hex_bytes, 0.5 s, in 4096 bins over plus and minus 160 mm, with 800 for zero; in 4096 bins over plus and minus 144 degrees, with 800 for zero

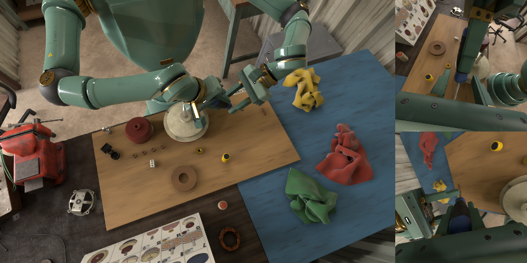R 76 529 312, 62 76 20, -72 65 -25, 29. L 104 549 323, -67 70 -23, -33 -1 94, 45. Base. Camera 801, 0 93 38, 100 0 0

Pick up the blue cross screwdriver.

7E28517F57C57E27AED3E8078063507FE801800969800800800
